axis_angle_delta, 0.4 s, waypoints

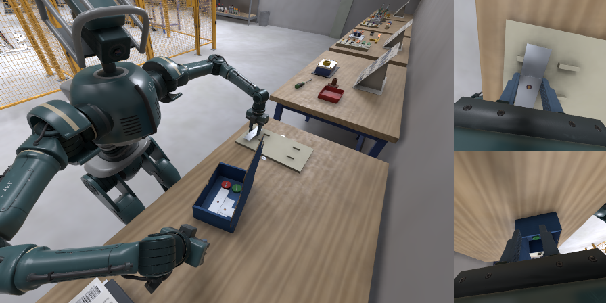R 469 -233 133, -1 56 -83, -100 -5 -2, 34. L 406 458 32, -2 1 -100, 98 -22 -2, 38. Base. Camera 632 -442 697, -29 69 -67, 90 43 5

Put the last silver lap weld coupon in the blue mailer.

right position: 0.0 0.0 0.0; rotation: -0.22 0.81 -0.54 0.3
left position: 0.0 0.0 3.5; rotation: 0.07 -0.14 0.99 0.5; gripper: 2.8
base: 0.0 0.0 0.0
